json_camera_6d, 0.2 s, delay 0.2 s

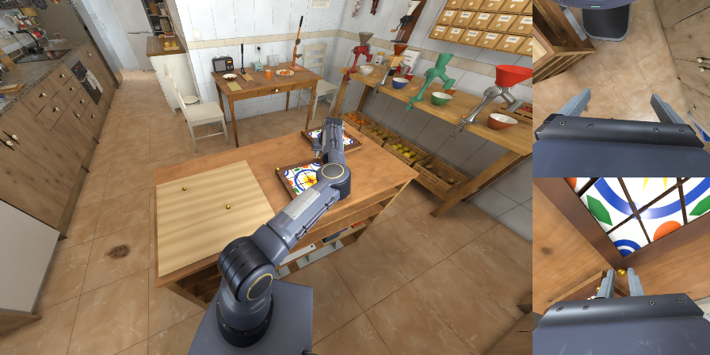R 281 -114 935, 4 44 90, -99 -8 8, 23. L -462 363 132, 0 68 73, -20 72 -67, 110. Base. Head -79 47. Camera 667, 0 -68 -73
{"right": {"position": [0.281, -0.114, 0.935], "rotation": [-0.106, 0.892, -0.439, -0.994, -0.079, 0.078], "gripper": 0.023}, "left": {"position": [-0.462, 0.363, 0.132], "rotation": [0.981, 0.143, -0.135, -0.196, 0.717, -0.669], "gripper": 0.110}, "base": [0.000, 0.000, 0.000], "head": [-1.373, 0.820]}

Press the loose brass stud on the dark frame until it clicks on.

{"right": {"position": [0.280, -0.121, 0.926], "rotation": [-0.106, 0.896, -0.432, -0.994, -0.080, 0.078], "gripper": 0.000}, "left": {"position": [-0.462, 0.363, 0.131], "rotation": [0.981, 0.143, -0.135, -0.196, 0.718, -0.668], "gripper": 0.110}, "base": [0.000, 0.000, 0.000], "head": [-1.373, 0.820]}
